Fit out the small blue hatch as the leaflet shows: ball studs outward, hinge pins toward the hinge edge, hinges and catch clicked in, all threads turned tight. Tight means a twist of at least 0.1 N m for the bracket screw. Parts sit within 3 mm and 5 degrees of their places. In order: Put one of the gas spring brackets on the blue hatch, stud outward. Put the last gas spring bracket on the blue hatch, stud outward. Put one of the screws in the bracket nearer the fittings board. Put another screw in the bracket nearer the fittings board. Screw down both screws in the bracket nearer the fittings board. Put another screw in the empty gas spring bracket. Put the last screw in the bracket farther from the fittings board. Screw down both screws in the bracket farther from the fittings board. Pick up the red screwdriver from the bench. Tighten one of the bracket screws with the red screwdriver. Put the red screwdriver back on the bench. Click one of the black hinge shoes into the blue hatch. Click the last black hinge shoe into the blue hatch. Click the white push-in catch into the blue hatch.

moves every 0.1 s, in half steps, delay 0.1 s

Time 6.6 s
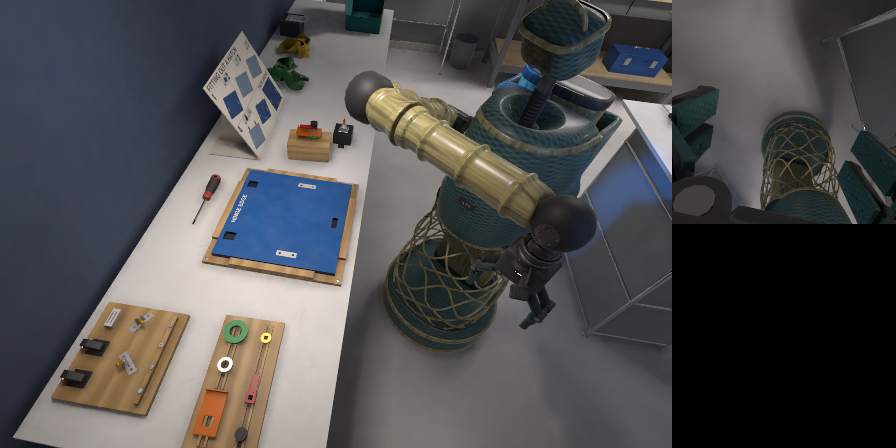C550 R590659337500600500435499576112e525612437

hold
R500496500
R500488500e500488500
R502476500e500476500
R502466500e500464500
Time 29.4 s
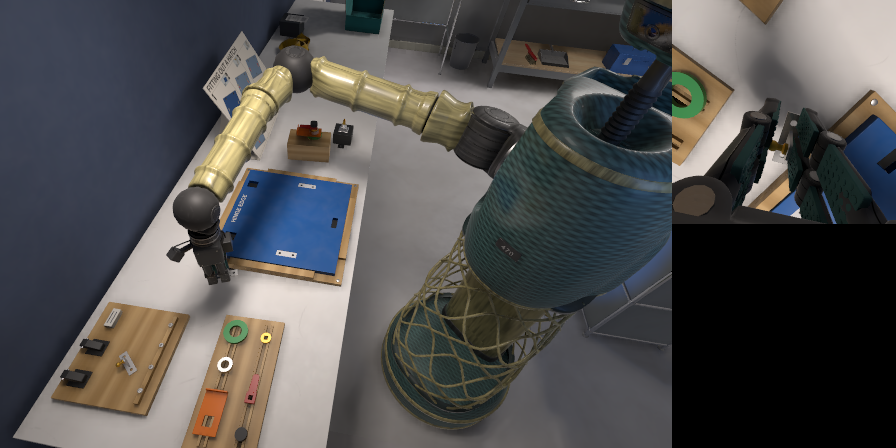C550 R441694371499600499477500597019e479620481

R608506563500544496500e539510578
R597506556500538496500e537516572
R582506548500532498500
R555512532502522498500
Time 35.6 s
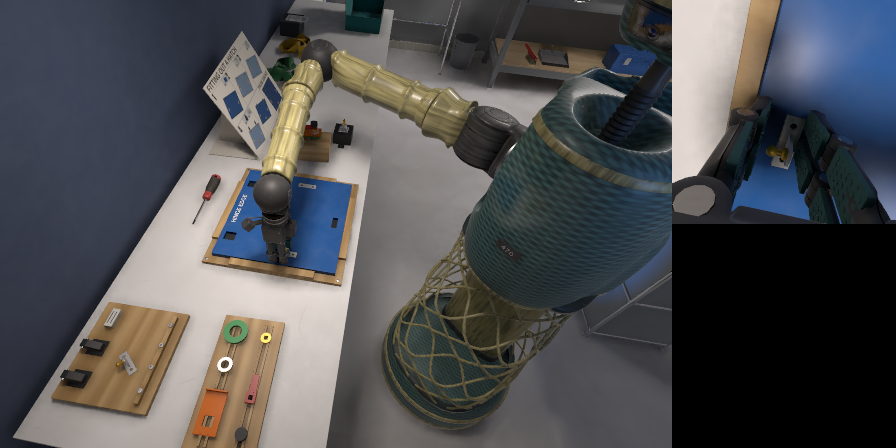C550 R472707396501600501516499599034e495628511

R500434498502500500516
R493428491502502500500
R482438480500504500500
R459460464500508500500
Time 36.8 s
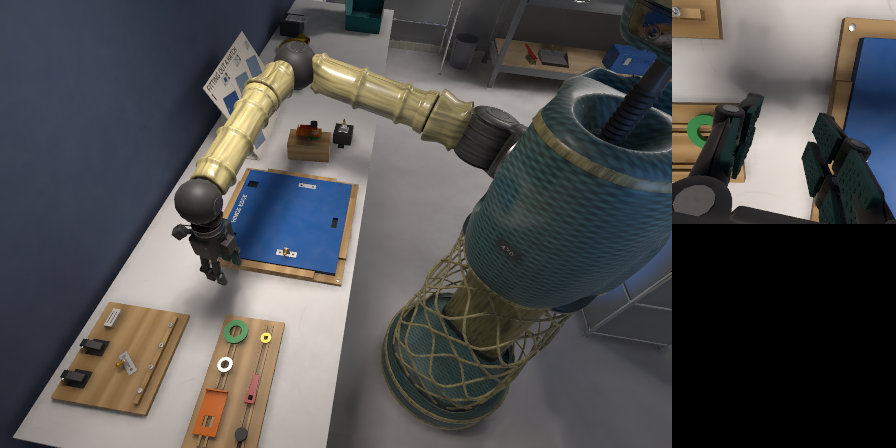C550 R440688367502600501540499592050e479618479

R409500419498520502500e472498397
R411500419498522504500e476502395
R411500419500522504500e481504390
R411500419500520502500e485508384
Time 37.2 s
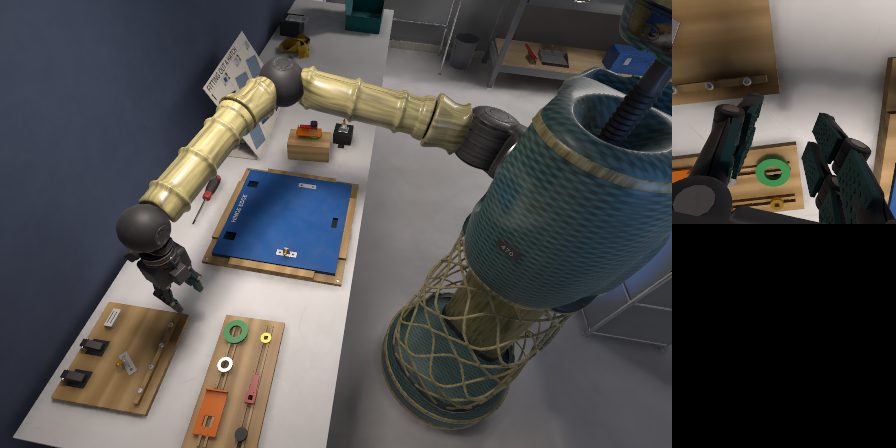C550 R420688350502600500554499584050e473617456

R411502419500520502500e492510379
R411502421500520504500e496516371
R417506426500520504500e505518370
R434526439500516504500e507528384
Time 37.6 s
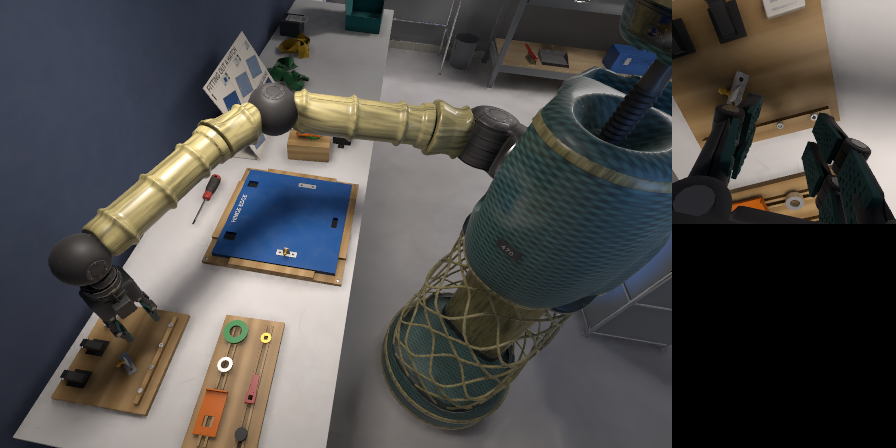C550 R400688332502600500566499575050e470620428

R452544455500510504500
R472546475500506504500
R487536491
R496518500
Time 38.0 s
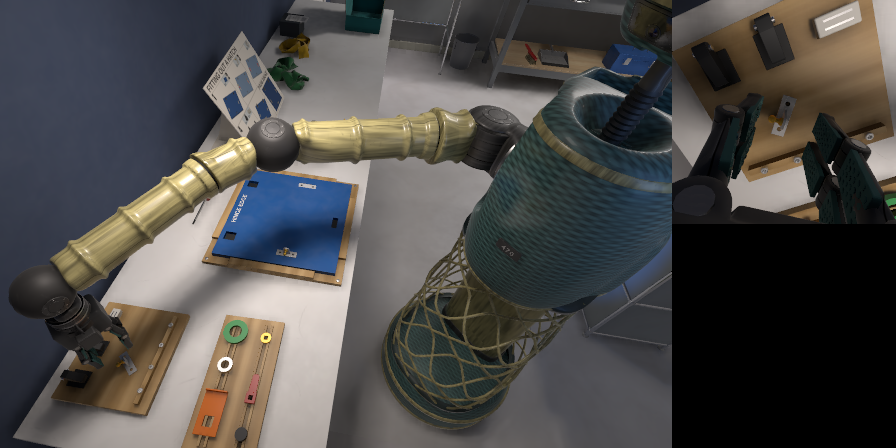C550 R389697322501600500573499569050e473627407

hold
hold
R502528498500502500483
R500552498
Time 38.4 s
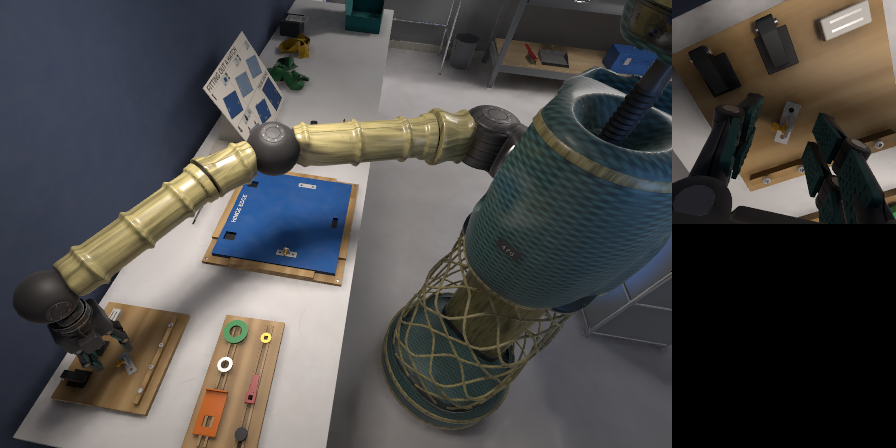C550 R389699322500600500573500568049e472628407

R500554500
R500532500500500502500e499520506
R502514500
hold
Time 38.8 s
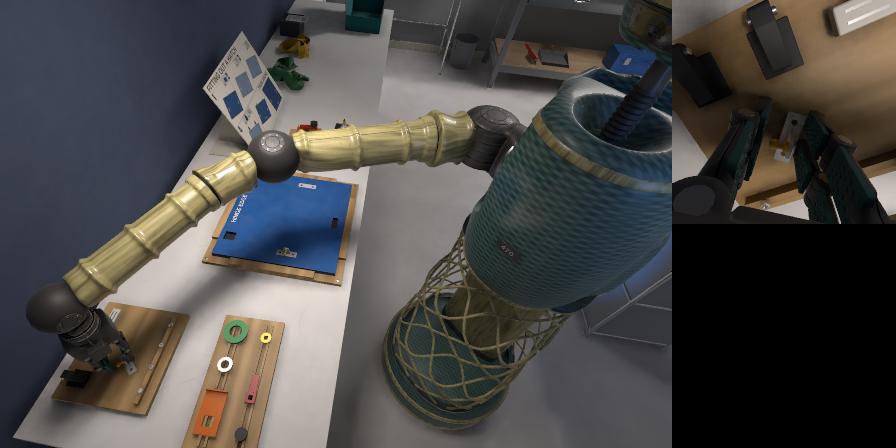C550 R389709322500600500573500568033e472633406

hold
R502498500500500500467
hold
R500498500
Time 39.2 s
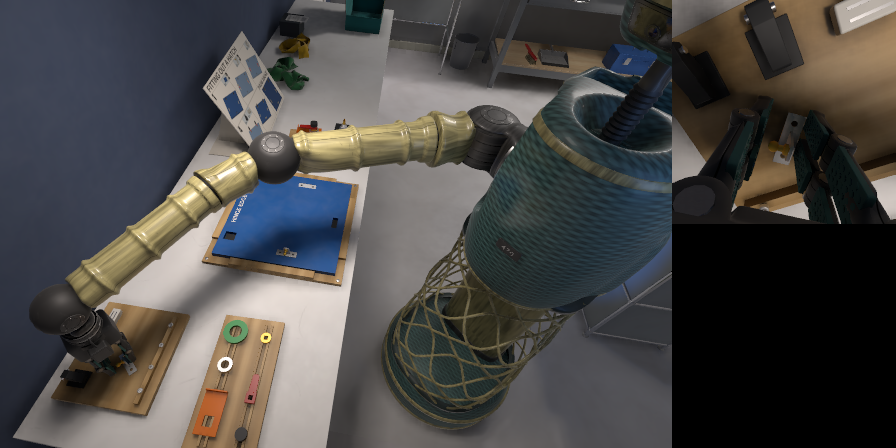C550 R389709322500600500573500568032e472633406

hold
hold
hold
R502484500
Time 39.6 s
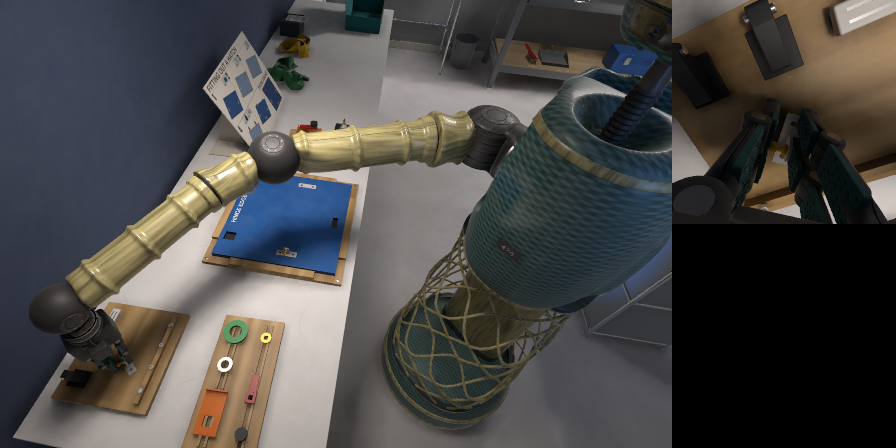C550 R388709322500600500573500568019e473633406

R502466500
R504442502500498500500
R511430509500492500500
R525438529500476500500e492466564
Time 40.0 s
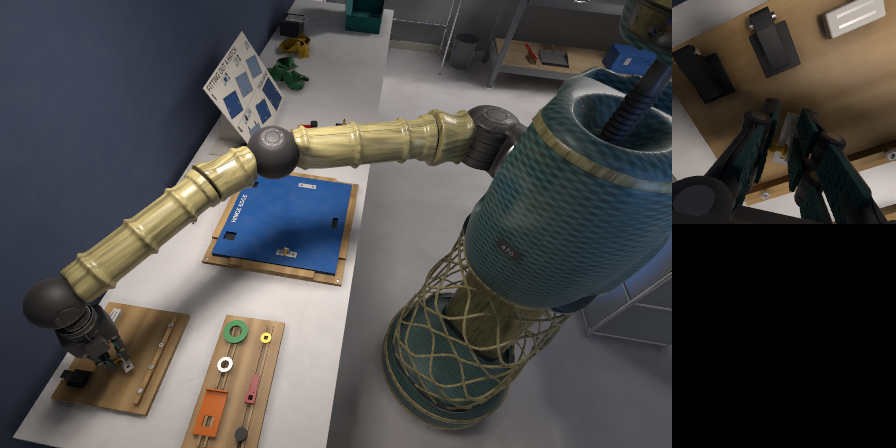C550 R389702322500600500573500568019e472629408

R541460552500460500500e488478599
R559482574500442498500
R574494590500428498500
R579500596500422498500e504494643
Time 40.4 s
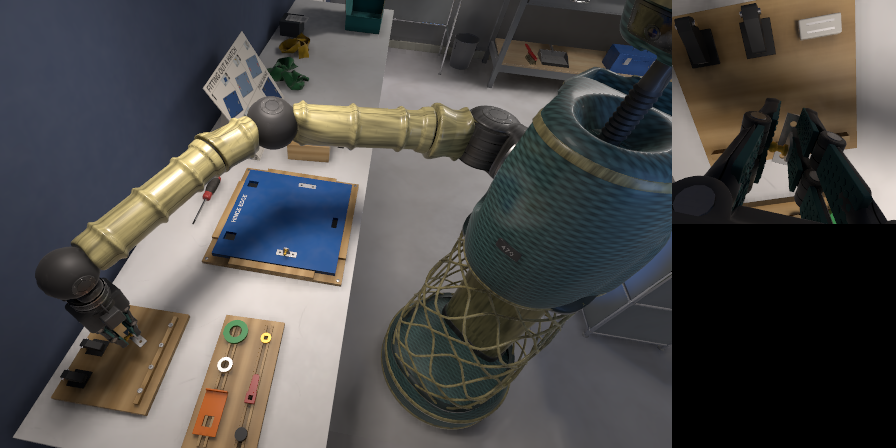C550 R397693333499600500551501586019e470622428

R581502598500420498500e512502640
R583504598502418498500e519504632
R581502598502418498500e524506623
R581502598502420498500e531508620
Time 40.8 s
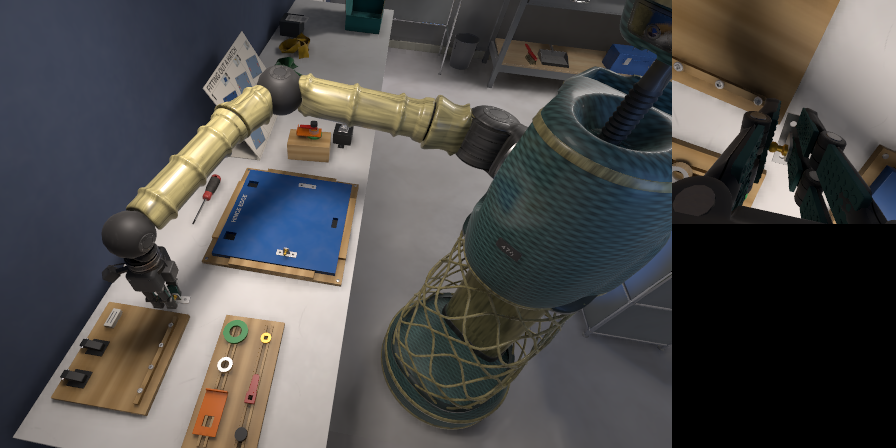C550 R414693354498600499493501600019e473621459

R583502598502420496500e537506616
R581502598502420498500e541508611
R581504598502420498500e547516611
R583504598500420498500
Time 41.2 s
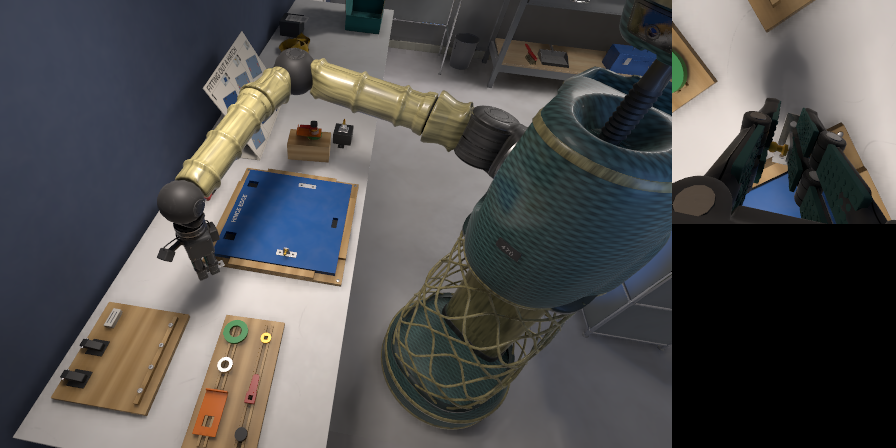C550 R432693375499600500438500578019e481622485

R581502598500418498500
R581502598502418498500
R583502597502420498500
R583504598502420498500
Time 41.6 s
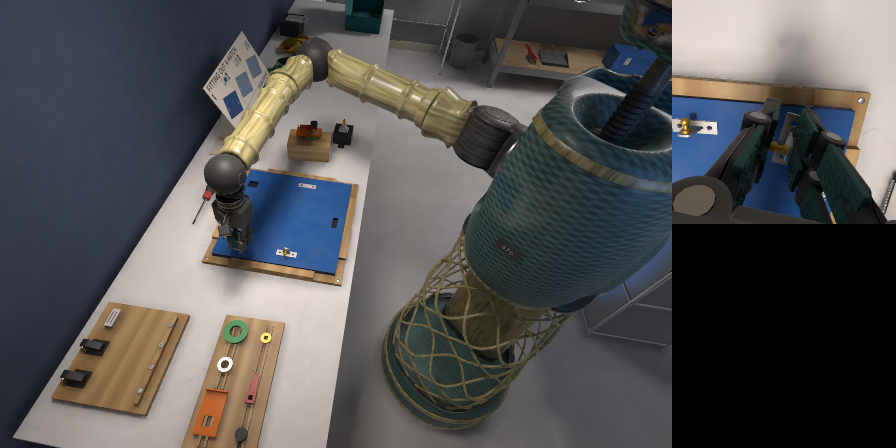C550 R449694397499600499404499528019e494626508

R581502600502420498500
R581502600502418498500
R581504598502418500500
R581504596502420500500
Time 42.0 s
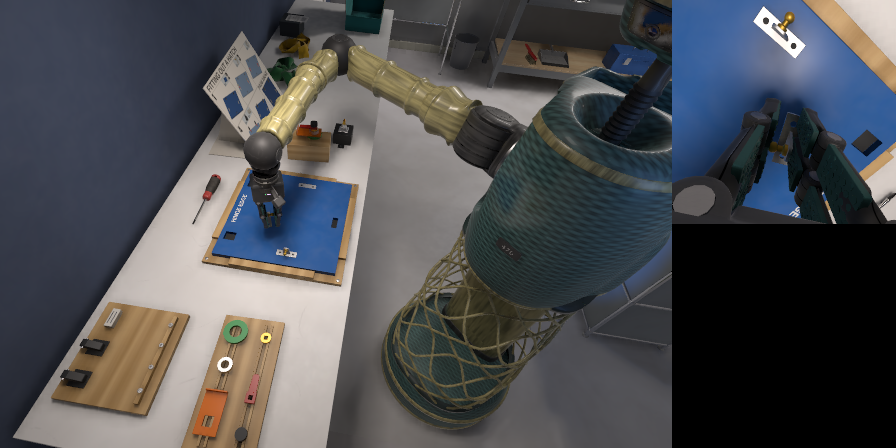C550 R469695421500600499408499462019e518634535

R583502598502420498500e615532581
R583502600502420498500e625534575
R581502598502422498500e630536567
R572502585502428500500e623532554
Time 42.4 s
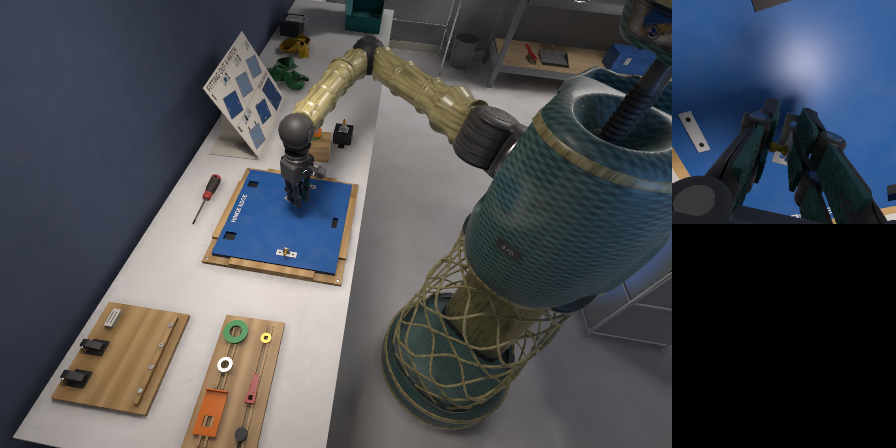C550 R487695442499600499445499416019e545642551

R561506574502438498500e610524543
R541512550502458498500e576514525
R521518528502478498500e541502514
R507512511502490500500e516498506
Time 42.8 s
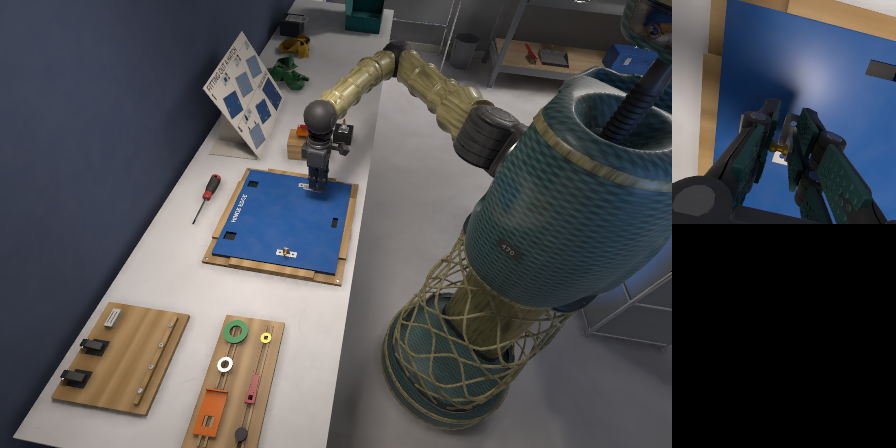C550 R498697456500600499481499402019e562646558

R502504502500496500500
hold
hold
R497502506498500500500
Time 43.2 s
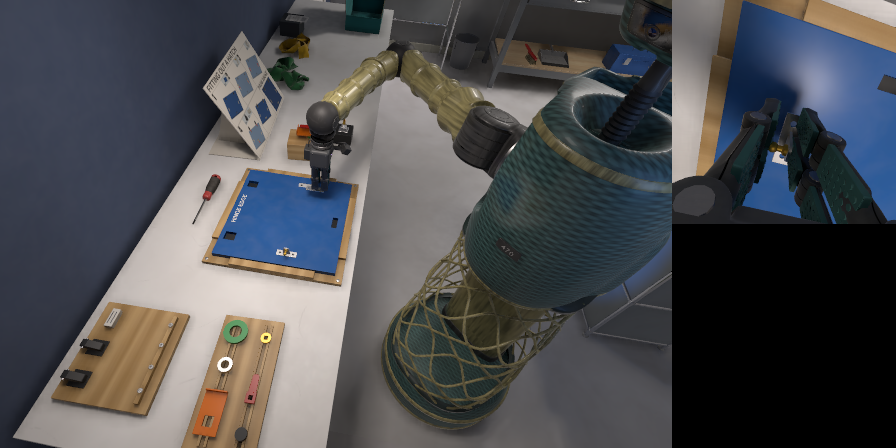C550 R499698456500600500484500401019e563646558

R493504511496500500500
R488508523494500499500
R481512532490500499500
R478516538488500497500
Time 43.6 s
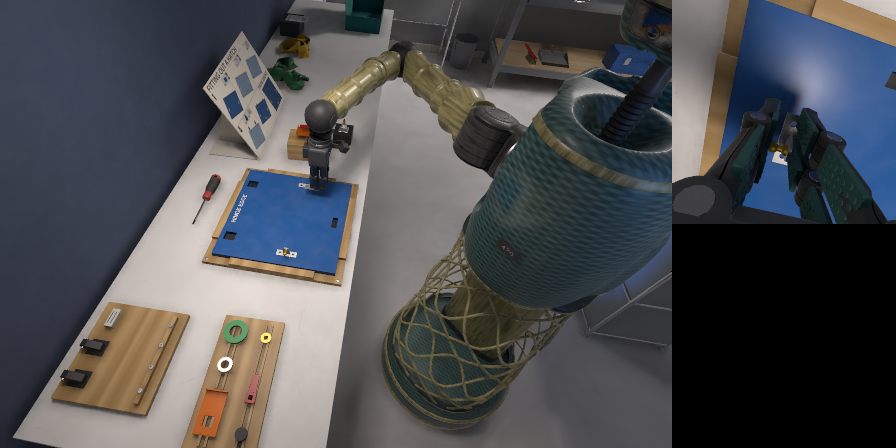C550 R497699459500600497484497401019e567647559

R480514536488500497500
R485510527492500499500
R490506515
R495506506498500500500
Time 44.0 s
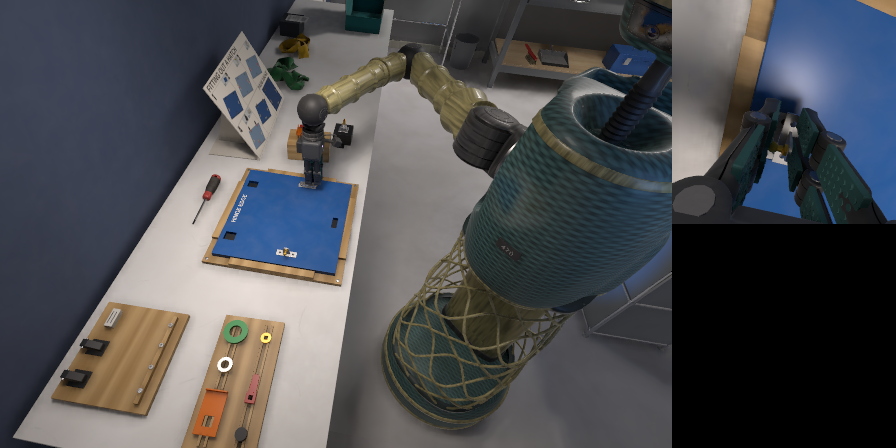C550 R493702467503599488484489402019e574649560

R500506502
R500506500
R500508500
R500508498
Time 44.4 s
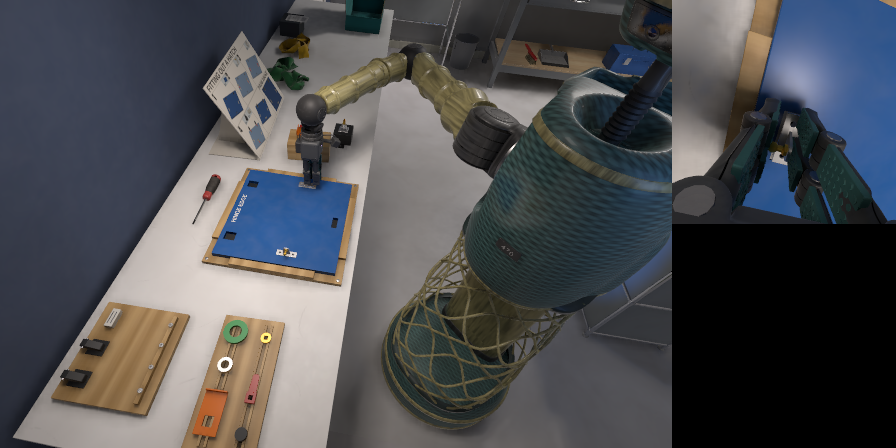C550 R492704468503599487484488402019e575649560

R500508498
R500504500502500502500
R498504504504500500500
R497504506
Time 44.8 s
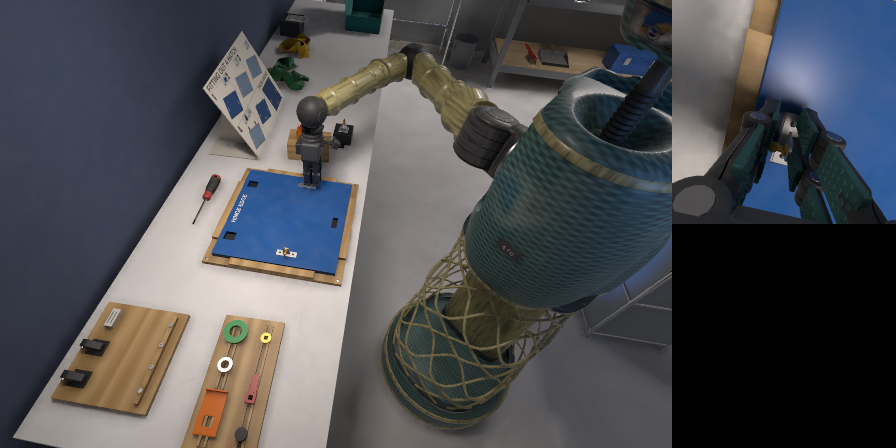C550 R492705468502599488484488402019e575649560

R498504504504502498500
R498504500514502501500
R500506496520500504500
R500506496516500502500
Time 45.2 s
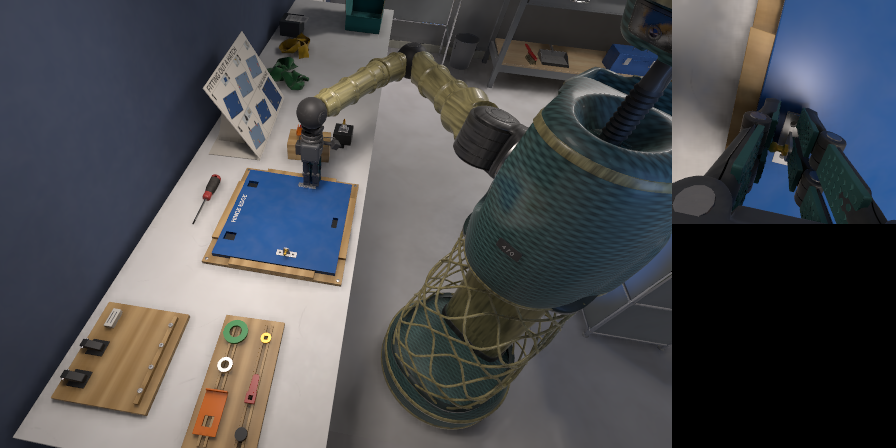C550 R492705468501600493484493401019e573647560

R502504496
R502506496500500500500
hold
hold
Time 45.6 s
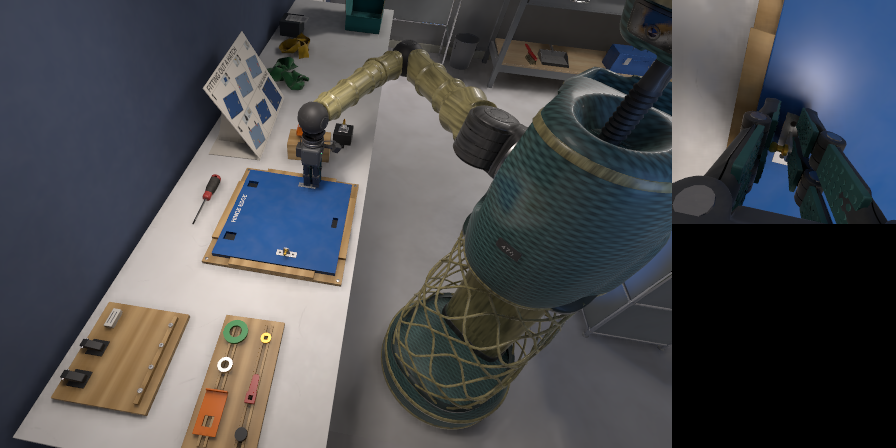C550 R492706467500600499484499401019e570646560

R502504498502500498515
R502502498
R500500500500500500500
hold
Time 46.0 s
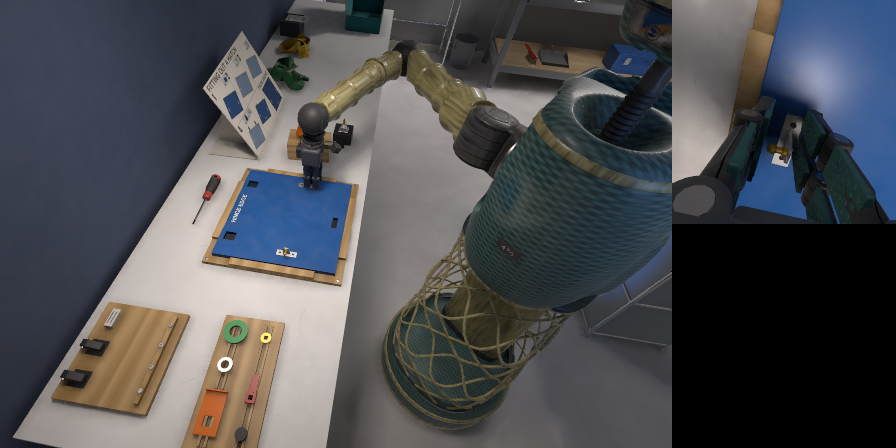C550 R492706467500600500484500401035e569646559

hold
hold
hold
hold
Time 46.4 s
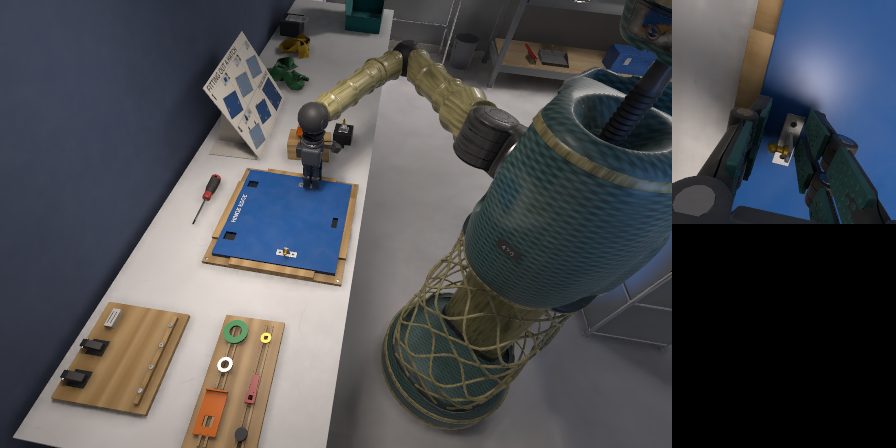C550 R492706467500600500484500401034e569646559

R502482498
R499462494
R490446481
R475442463500500500503
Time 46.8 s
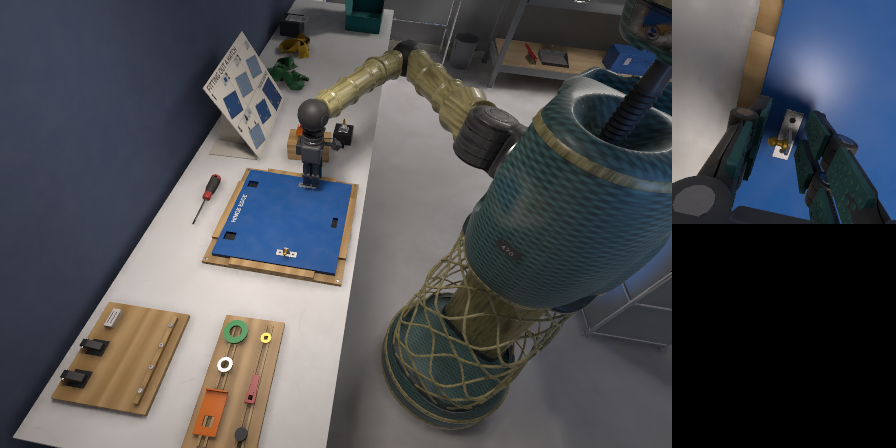C550 R492700467500600500484500401034e567646559

R458460438
R444486418
R435498403
R431500399
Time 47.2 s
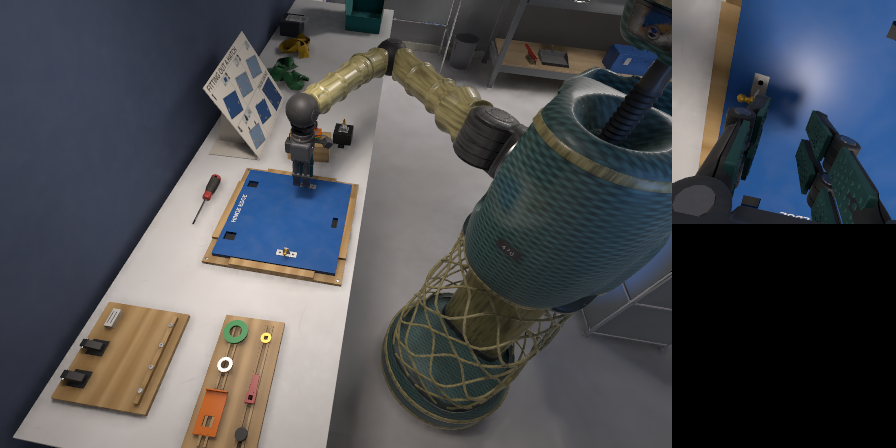C550 R481694452500600500484500401037e544641551

R431500399
R432500397
R430500397
R429500399
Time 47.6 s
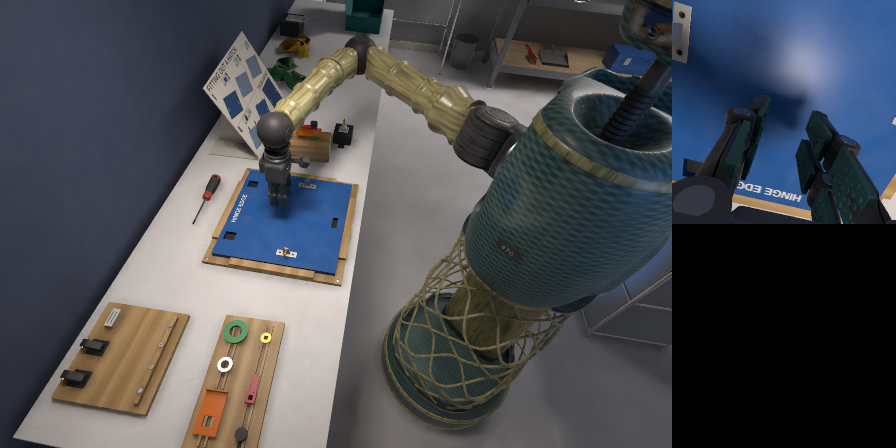C550 R468694433501600500484500401037e524636539

R429500399500498502500
R432500397
R432500397
R430500397498500502500
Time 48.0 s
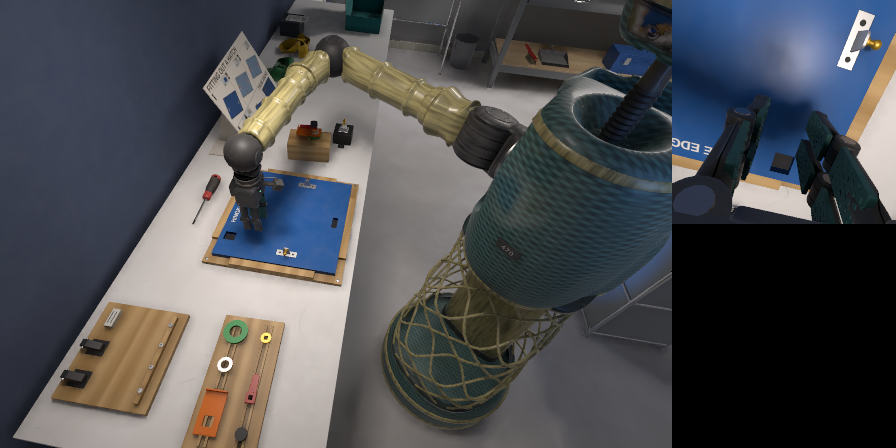C550 R453694411501600501485501401037e502629519

R429500399e431486401
R431500399
R431502399
R429502399
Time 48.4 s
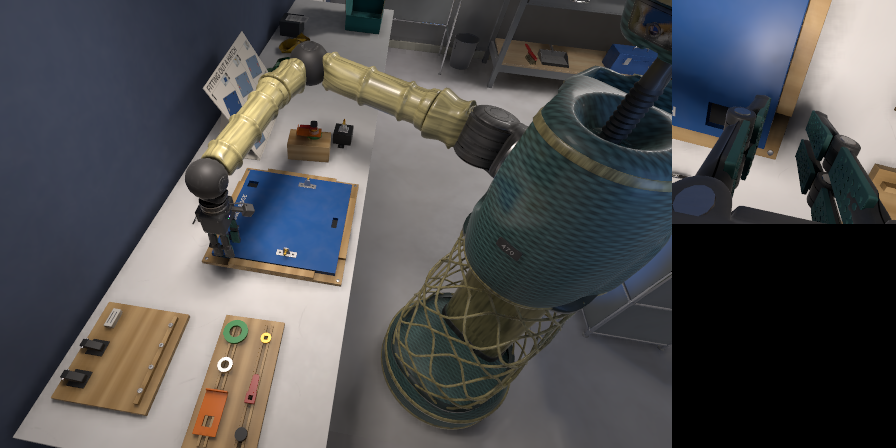C550 R437694388501600500485500401037e486625497

R429500399e454494391
R429500399e459502387
R429500399e465502386
R431500401e471500385
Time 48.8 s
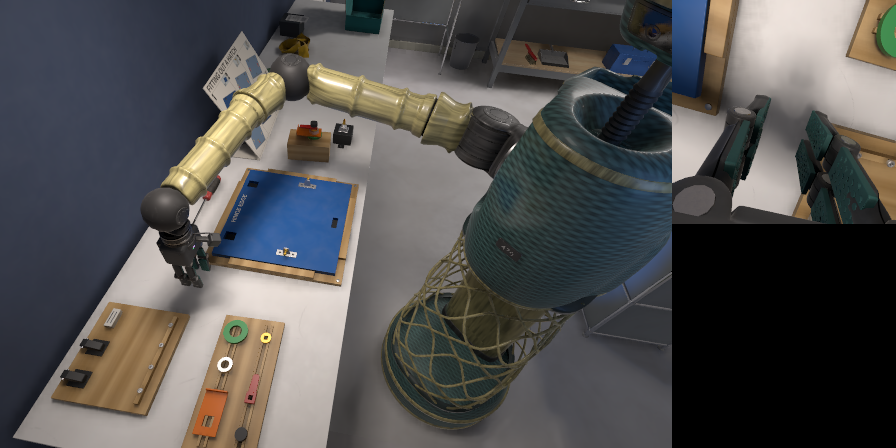C550 R422695366501600500485500401037e476623472

R438502412e478502393
R449502427e485502408
R466508453e492510441
R480516476e495512467
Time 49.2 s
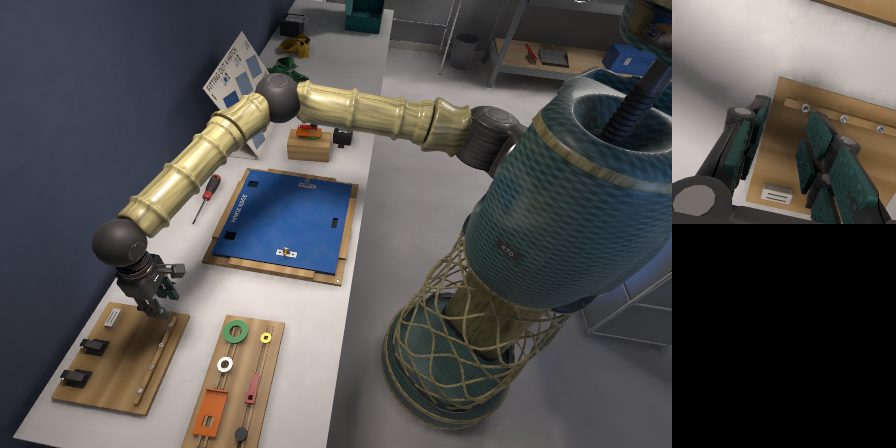C550 R408695347501600500485500401037e471623448

R491514493
hold
hold
hold
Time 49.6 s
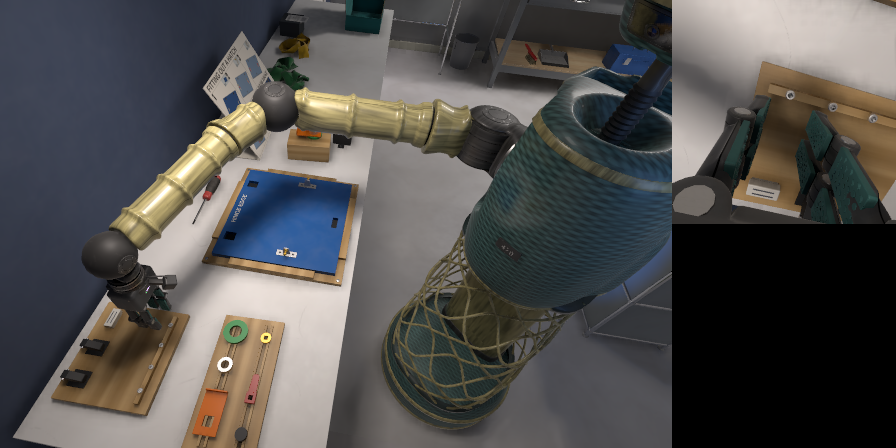C550 R406698343500600500485500401037e470625444

hold
R502526500500498500486
R504550498
R502550498
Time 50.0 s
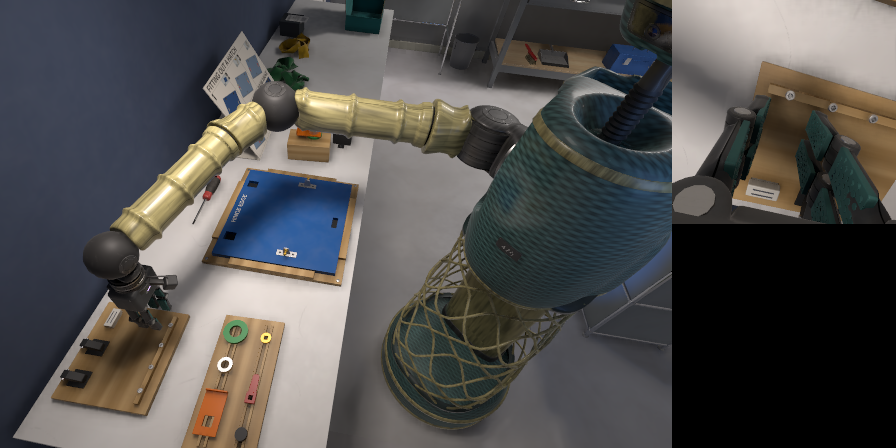C550 R406700343500600500485500401035e470625444

R500532500
R502514500
hold
hold
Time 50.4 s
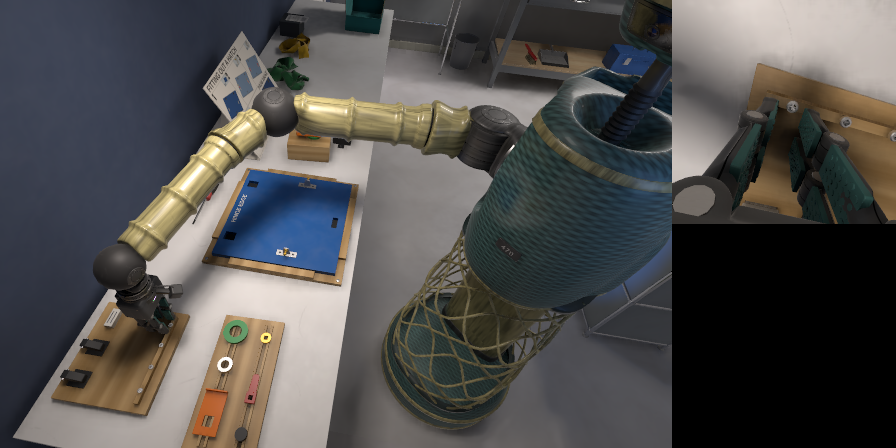C550 R406708343500600500486500401023e470628443

R500498500500500500477
hold
hold
R502502498
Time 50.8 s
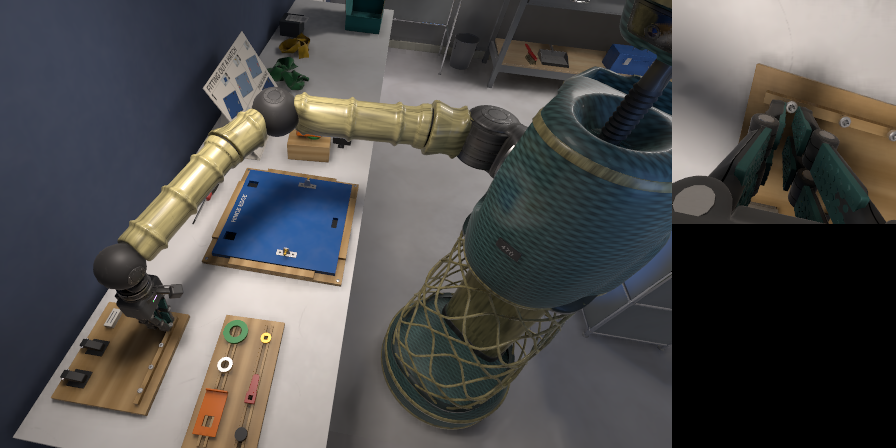C550 R406707343500600500486500401010e470628443

hold
hold
R502484500e500504504
R502466502
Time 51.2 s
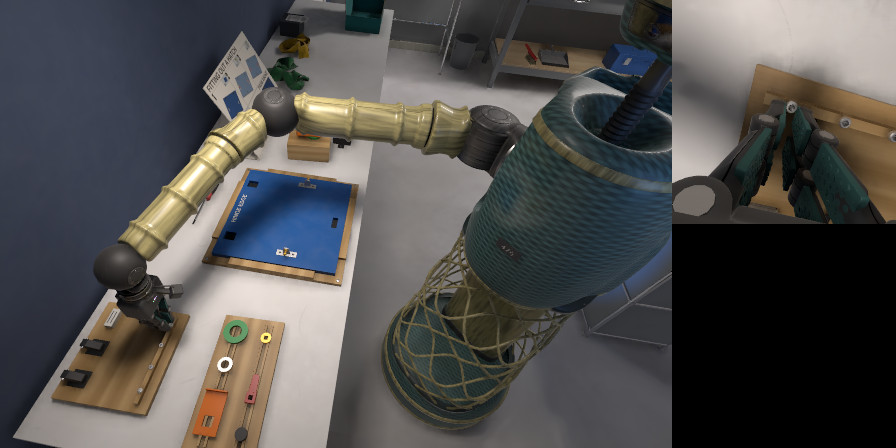C550 R406708343500600500486500401010e470628443

R509444511
R520434522500498500500
R540448544500494500500e510478565
R558476566500492498500e515488590
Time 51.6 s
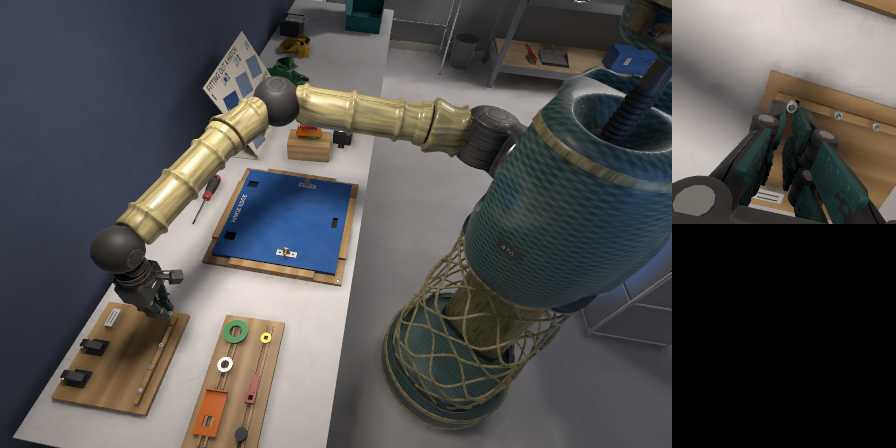C550 R409696347499600499487499401010e471624448

R570494583500490498500e522494607
R575498592500488498500e527502611
R581500596502488498500e533504612
R581502594502488498500e538510608
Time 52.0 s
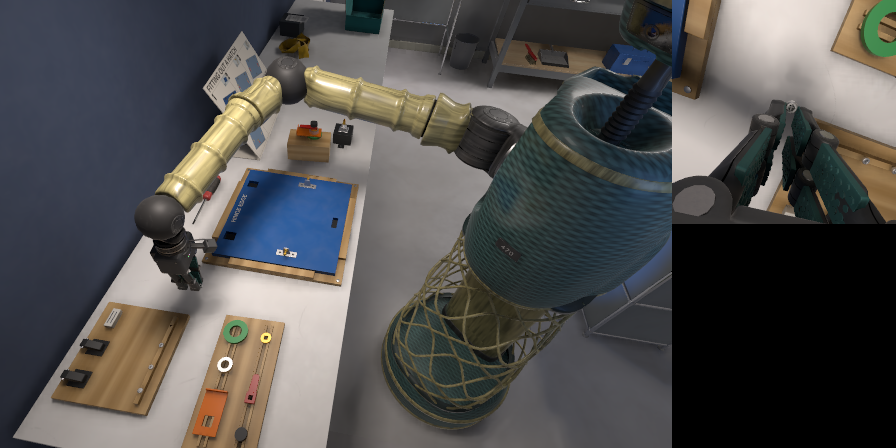C550 R427694368499600499496499400010e477623476

R579502594500488498500e544508607
R579502594500488496500e548510603
R581500596502490498500e556516606
R579500594502490498500
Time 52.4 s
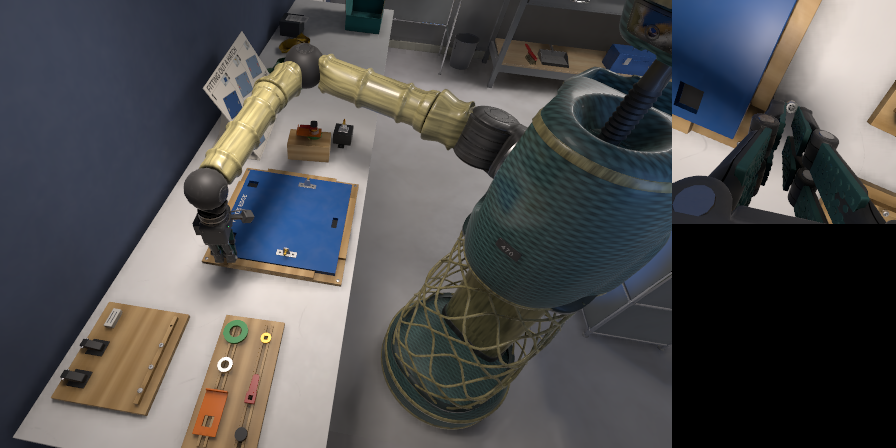C550 R442694386499600499504499400010e485624494

R579502594500488498500
R579502592500488498500
R572502583502490498500
R559502570502492498500
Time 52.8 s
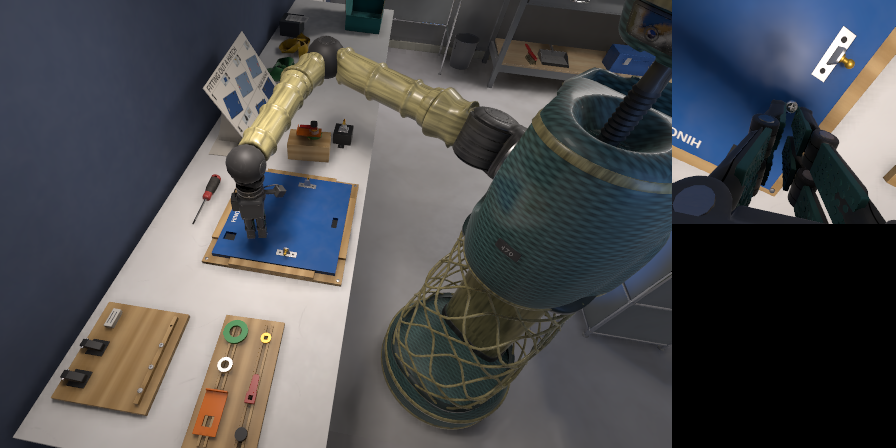C550 R460695408499600499513499401010e503629521

R540510544502494498500
R522518524
R507514509
R502506502
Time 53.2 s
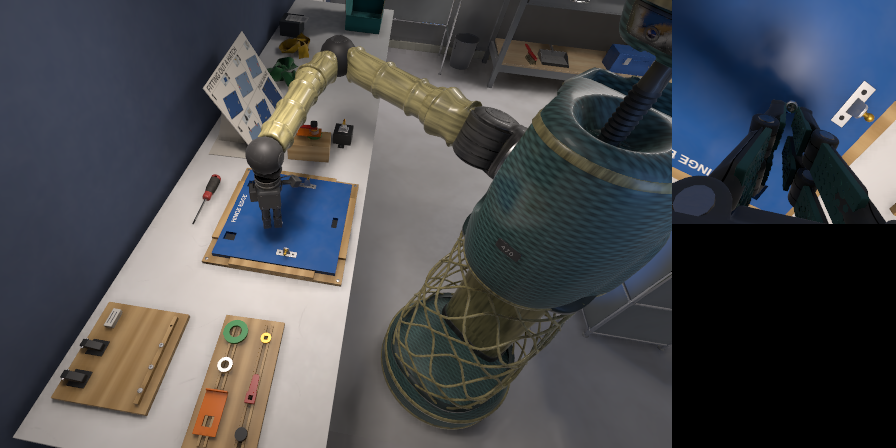C550 R466697415500600500515500401010e509631526

hold
hold
R501500492
R502502482
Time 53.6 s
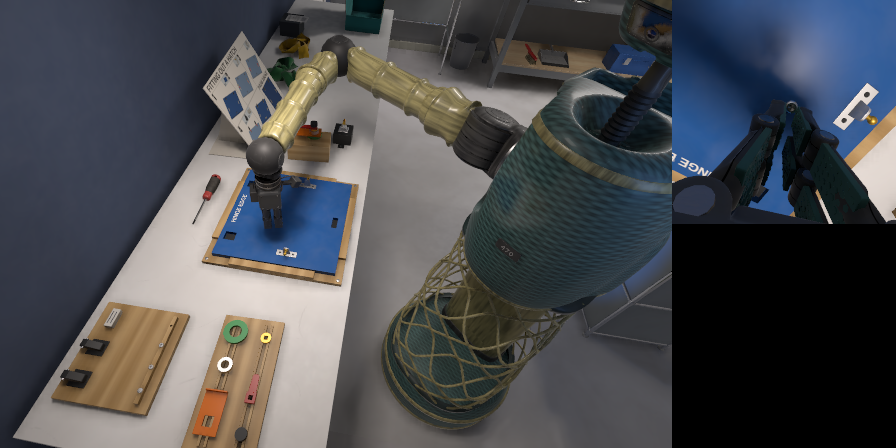C550 R466697415500600500515500401010e509632527

R501508468
R500510458500498500500
R501512448
R503514444
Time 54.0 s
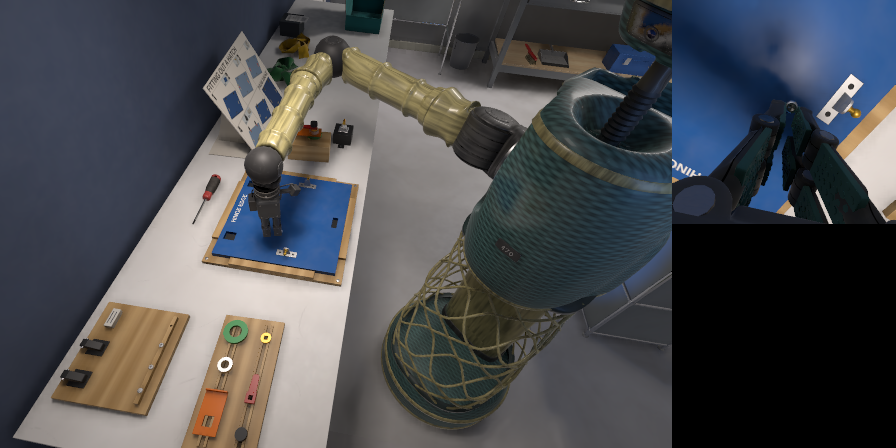C550 R466699408500600500516500401010e504630522

R503516450e467500465
R502516462
R502518478
R501518488
